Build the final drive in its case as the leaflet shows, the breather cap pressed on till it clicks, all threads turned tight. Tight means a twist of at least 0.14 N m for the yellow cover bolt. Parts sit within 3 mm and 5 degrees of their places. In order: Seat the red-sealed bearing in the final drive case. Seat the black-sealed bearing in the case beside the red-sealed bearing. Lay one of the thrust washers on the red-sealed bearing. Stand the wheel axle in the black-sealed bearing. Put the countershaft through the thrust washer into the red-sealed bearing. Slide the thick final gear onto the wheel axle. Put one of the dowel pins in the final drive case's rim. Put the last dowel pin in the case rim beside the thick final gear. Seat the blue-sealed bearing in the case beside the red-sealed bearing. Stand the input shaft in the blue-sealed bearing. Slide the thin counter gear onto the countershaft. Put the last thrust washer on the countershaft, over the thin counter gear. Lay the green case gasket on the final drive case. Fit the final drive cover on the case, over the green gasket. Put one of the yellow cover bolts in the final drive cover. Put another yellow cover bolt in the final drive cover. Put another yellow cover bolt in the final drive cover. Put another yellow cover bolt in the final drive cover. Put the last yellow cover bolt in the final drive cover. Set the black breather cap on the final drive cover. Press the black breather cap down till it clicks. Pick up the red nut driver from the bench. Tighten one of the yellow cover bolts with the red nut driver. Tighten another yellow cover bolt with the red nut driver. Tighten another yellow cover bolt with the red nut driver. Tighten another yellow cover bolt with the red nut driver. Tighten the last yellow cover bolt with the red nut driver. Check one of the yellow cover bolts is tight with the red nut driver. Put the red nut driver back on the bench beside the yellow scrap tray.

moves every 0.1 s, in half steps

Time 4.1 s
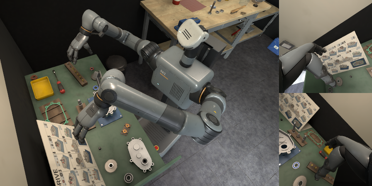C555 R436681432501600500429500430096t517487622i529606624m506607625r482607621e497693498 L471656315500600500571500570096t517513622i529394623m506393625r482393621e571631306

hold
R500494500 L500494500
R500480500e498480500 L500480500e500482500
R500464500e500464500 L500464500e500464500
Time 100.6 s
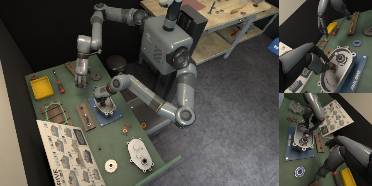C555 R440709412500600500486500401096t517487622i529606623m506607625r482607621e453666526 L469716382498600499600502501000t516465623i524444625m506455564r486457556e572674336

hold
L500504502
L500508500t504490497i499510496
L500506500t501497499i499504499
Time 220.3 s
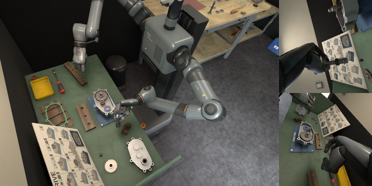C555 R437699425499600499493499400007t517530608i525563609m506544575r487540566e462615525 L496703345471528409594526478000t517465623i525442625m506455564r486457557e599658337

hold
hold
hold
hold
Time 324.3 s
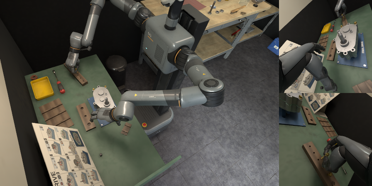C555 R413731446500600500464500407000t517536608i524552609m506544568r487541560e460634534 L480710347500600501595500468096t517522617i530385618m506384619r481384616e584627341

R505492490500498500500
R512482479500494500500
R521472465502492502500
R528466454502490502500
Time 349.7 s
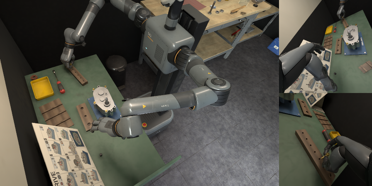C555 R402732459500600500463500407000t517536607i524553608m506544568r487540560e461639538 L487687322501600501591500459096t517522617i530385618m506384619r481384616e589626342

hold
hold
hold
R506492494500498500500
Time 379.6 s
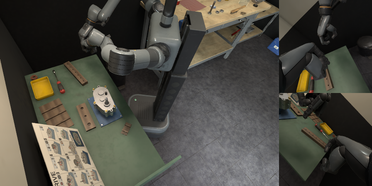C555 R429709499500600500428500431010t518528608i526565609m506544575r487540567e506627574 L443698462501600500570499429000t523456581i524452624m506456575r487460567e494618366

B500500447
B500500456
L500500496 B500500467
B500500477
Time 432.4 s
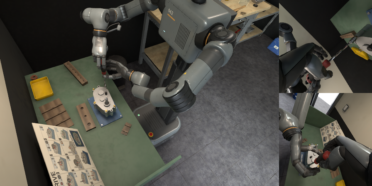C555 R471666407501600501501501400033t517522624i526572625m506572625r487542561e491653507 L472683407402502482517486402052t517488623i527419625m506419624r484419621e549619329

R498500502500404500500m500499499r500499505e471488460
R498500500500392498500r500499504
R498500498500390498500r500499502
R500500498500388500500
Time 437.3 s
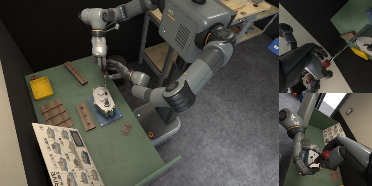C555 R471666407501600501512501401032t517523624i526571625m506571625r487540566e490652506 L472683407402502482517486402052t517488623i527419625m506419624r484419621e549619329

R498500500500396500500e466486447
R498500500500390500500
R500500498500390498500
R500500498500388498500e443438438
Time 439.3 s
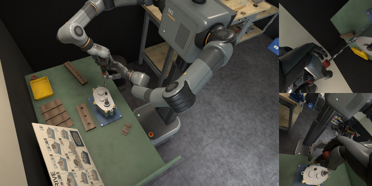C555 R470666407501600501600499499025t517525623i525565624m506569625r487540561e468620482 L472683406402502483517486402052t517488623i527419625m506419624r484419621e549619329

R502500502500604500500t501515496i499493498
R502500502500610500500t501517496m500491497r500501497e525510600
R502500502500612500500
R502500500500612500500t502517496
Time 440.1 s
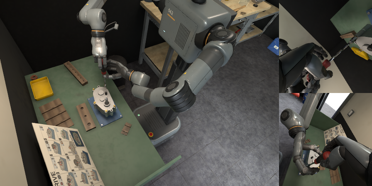C555 R471666407501600500502500400025t517525624i525565624m506569625r487542557e478613516 L472683407402502483517486402052t517488623i527419625m506419624r484419621e549619329

R500498500500528500500
R511500493e502520500
R526500478500498502500e507600481
R513498487500506502500e534670470
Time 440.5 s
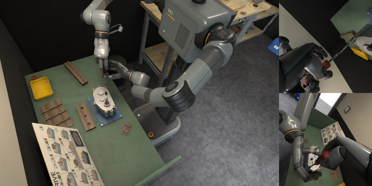C555 R474666404500600500496500400025t517526624i525565624m506569625r487542557e479621515 L472683407402502482517486402052t517488623i527419625m506419624r484419621e549619329

R483498513500522500500e560670476
R479500518500524500500e554614480
R491500509500518500500e536568479
R498500502502512500500t501508498i500496499m500495498e519540481
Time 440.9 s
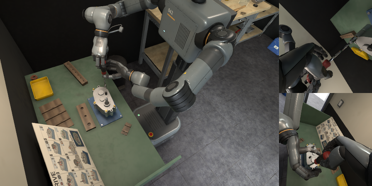C555 R471666407502600500481500402025t517526624i525565624m506569625r487542557e489648511 L472683407402502482517486402052t517488623i527419625m506419624r484419621e549619329

R500500500t500501500i500501500m500499500
Rt500499500m500501500
Rt500499500i500502500m500502500
Rt500498500i500502500m500502500
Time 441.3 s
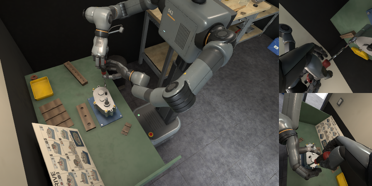C555 R471666406501600501480501402029t517523624i525567624m506571625r487542557e490649510 L472683407402502483517486402052t517488623i527419625m506419624r484419621e549619329

Ri500502500m500502500
Ri500502500m500502500
Ri500502500m500501500r500499502
R500500500500488500500i500502500m500499500r500499505
R500500500498466500500i500502500r500499505
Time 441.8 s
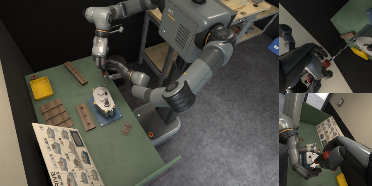C555 R471666406501600501483501401032t517522624i526570624m506572625r487541559e490649509 L472683407402502483517486402052t517488623i527419625m506419624r484419621e549619329

R500500502500438500500r500499506
R500500502500410500500r500499505e477496462
R498500500500394500500
R498500498500390500500r500500502
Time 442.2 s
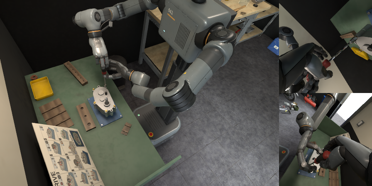C555 R471666407501600501544500410033t517522624i526571624m506571625r487540565e485648502 L472683407402502482517486402052t517488623i527419625m506419624r484419621e549619329

R498500500500390498500e458478423
R500500500500390498500r500500501e454458424
R500500498500388500500e445424436
R498498500500388500500e446404440
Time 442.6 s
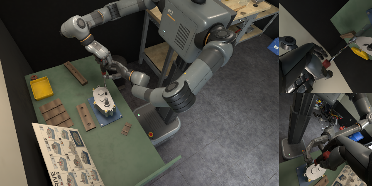C555 R471666406501600500596499473033t517522624i526571624m506571625r487540567e475638487 L472683407402502482517486402052t517488623i527419625m506419624r484419621e549619329

R498498502500404500500e458408445
R498498500500426500500e475432456
R498500500500454500500t500506500i500496501m500494500e486456471
R500500500500480500500
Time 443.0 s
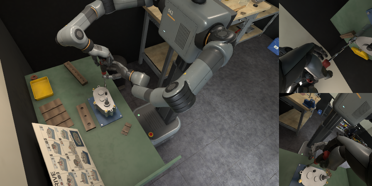C555 R470665406501600500596499529031t517523624i526570625m506570625r487540567e469623477 L472683406402502482517486402052t517488623i527419625m506419624r484419621e549619329

Rt500506500i500495500m500494500
Rt500504499i500497499m500498499
Rt501511497i500495498m500496497r500500498
Rt502517496i499493498m500493497r500500497
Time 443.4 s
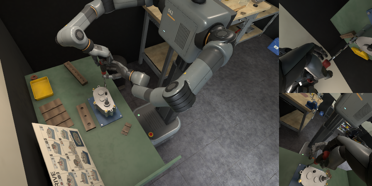C555 R470665407501600500595499531027t516524624i525568625m506568625r487540566e469622477 L472683407402502483517486402052t517488623i527419625m506419624r484419621e549619329

R502500500t502518495i499492498m500492497
Rr500500497
Rr500500497
Ri499491498
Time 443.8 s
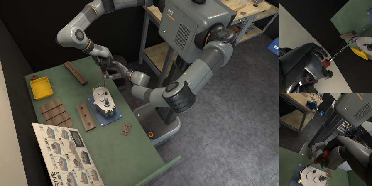C555 R470666407501600500595499531026t517526624i525568625m506568625r487540563e469622477 L472683407402502483517486402052t517488623i527419625m506419624r484419621e549619329

Rt501516496r500500497
R500500500500512500500
R500500500500534502500e498488528
R500500500500562502500r500501498
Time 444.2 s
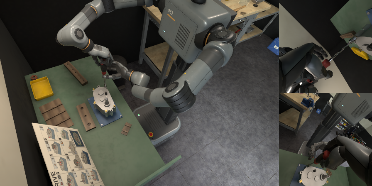C555 R470666406501600501598499520026t516526624i525568625m506568625r487540560e469621480 L472683406402502482517486402052t517488623i527419625m506419624r484419621e549619329

R502500502500590500500
R502500504500606500500
R502500502500612500500t502516496r500501498e526510602
R502500500498612500500
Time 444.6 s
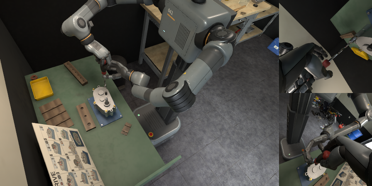C555 R470666407500600501586500448026t516526624i525568625m506568625r487541558e472623497 L472683407402502483517486402052t517488623i527419625m506419624r484419621e549619329

R502500500498612500500
R502500500500608500500
R502500498500602500500
R500500498498588500500
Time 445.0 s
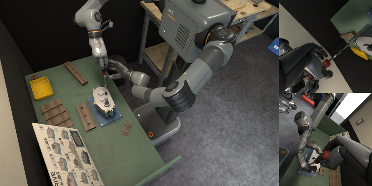C555 R470666407501600501522501402026t516526624i525568625m506568624r487542556e477616514 L472683407402502483517486402052t517488623i527419625m506419624r484419621e549619329

R500500498498556500500
R502500498498528500500
R517502487500508502500e506558494
R513500489502508502500e525642482
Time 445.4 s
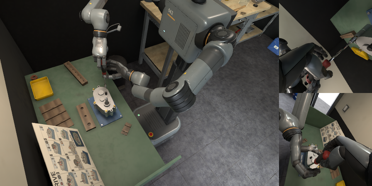C555 R472666405500600500495500400026t516526624i525568625m506568624r487542556e479617516 L472683407402502483517486402052t517488623i527419625m506419624r484419621e549619329

R496498502500518500500e550674474
R489498507500520500500e561658460
R491500509502518500500t502512497i499494498m500494498r500501500e562628451
R496500506502514500500t501504499i500498499m500498499e541574465
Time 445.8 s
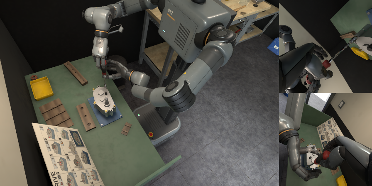C555 R471666406501600500482500402026t516526624i525568625m506568625r487542556e491650509 L472683407402502482517486402052t517488623i527419625m506419624r484419621e549619329

R500500502t500499500i500501500m500501500r500499500
R500500500t500499500i500501500r500499500
Rt500499500i500502500m500502500
Rt500498500i500503500m500503500
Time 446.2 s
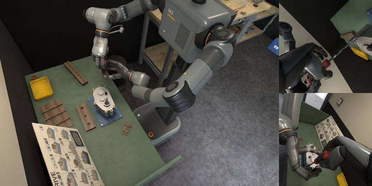C555 R471666406501600501479501402030t516523624i526570625m506569625r487542556e493653507 L472683407402502482517486402052t517488623i527419625m506419624r484419621e549619329

hold
Rr500500501
R500500500500496500500m500499500r500499505
R500500500500476500500i500499500m500499500r500498506
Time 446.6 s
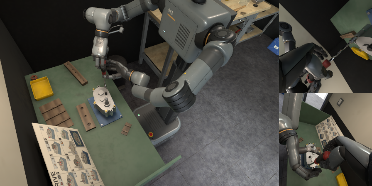C555 R471666406501600501480501402033t516522624i526572625m506572625r487541558e492653507 L472683407402502483517486402052t517488623i527419625m506419624r484419621e549619329

R500500502500452500500t501500500r500498506
R500500502500424500500r500500505
R498500502500402500500r500501504e467488455
R498500500500392498500t500501500
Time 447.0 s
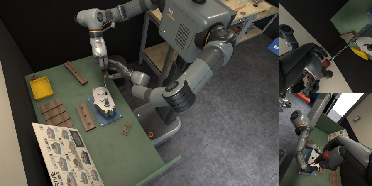C555 R470666407500600501533501406033t517522624i526571625m506571625r487540565e488651502 L472683407402502482517486402052t517488623i527419625m506419624r484419621e549619329

R498500498500388498500
R500500498500388500500r500500501e447450434
R500500500500388500500e440422443
R500498502500390500500e440402445
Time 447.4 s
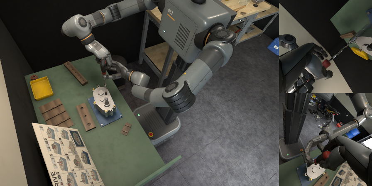C555 R470666407501600500593500463032t517523624i526571625m506571625r487540567e477640488 L472683407402502482517486402052t517488623i527419625m506419624r484419621e549619329

R498498502500394500500e450402442
R496500500500414500500e468420449
R498500498500438498500t500503500i500497500m500497500e481442460
R500500500500468500500t500505500i500495500m500495500
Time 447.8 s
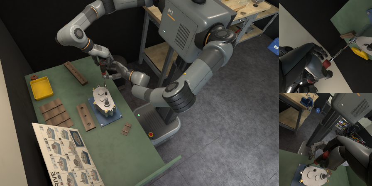C555 R470666406501600501596499527031t517523624i526570625m506570625r487540567e469623478 L472683406402502482517486402052t517488623i527419625m506419624r484419621e549619329

R502500502500490500500t500505500i500495500m500495500
Rt500501500i500499500m500495500
Rt500502500i500499500m500499500
Rt501508498i500496499m500497499r500500499
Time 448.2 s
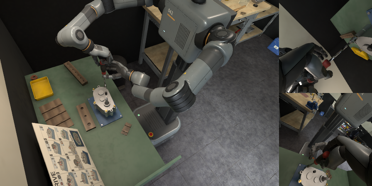C555 R470666407501600500595499531026t517524624i525568625m506566625r487540567e469622477 L472683407402502483517486402052t517488623i527419625m506419624r484419621e549619329

R500500498t501514496i499493498m500496497r500500497
Rt501513497m500495498
R500500500500504500500m500494498r500500497
R500498500500524500500r500500497e497484518
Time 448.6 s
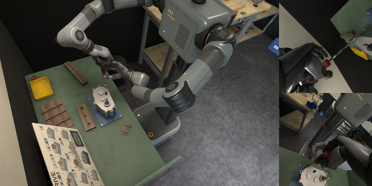C555 R470666407501600501595499531024t517527623i525567625m506566624r487540564e469622477 L472683407402502483517486402052t517488623i527419625m506419624r484419621e549619329

R502500502500548502500t501512497r500500497
R502500502500576502500t501513497i499493499r500500497
R502500502500600500500t502515496i499492498m500493497r500500497
R502500502500610500500t502516496
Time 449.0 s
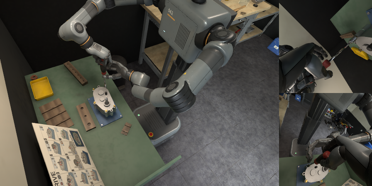C555 R470666406500600501597500477023t516526624i525567625m506566624r487541560e470622490 L472683407402502483517486402052t517488623i527419625m506419624r484419621e549619329

R502500502498612500500r500501497e529504600
R502500500498612500500t502517496
R502500500500612500500m500493498
R502500498500606500500r500501499
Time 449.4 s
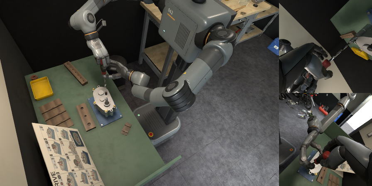C555 R470666407500600502548501412023t516527624i525567625m506566624r487541557e475619510 L472683407402502483517486402052t517488623i527419625m506419624r484419621e549619329

R500500498498598500500
R500500498498572500500
R500500500498538500500
R504500496498516502500e504502506
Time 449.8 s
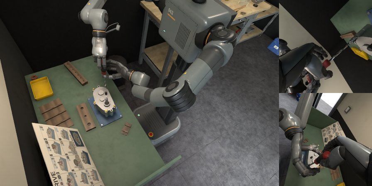C555 R471666406501600501497501400023t516527624i525567625m506566624r486542557e478612517 L472683407402502483517486402052t517488623i527419625m506419624r484419621e549619329

R521502484500502502500e505570488
R519498481500502502500e524652472
R490498505500518500500e556680472
R479500516500526500500e558634478
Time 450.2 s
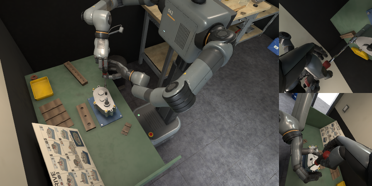C555 R472666405501600500490500400023t516527624i525567625m506566625r486542557e484638513 L472683406402502482517486402052t517488623i527419625m506419624r484419621e549619329

R489500513502520500500e540580477
R498500506502512500500t501510498i500495499m500495498e526548480
R500500500500506500500t500502500i500499500m500499500
Rt500499500i500501500m500501500
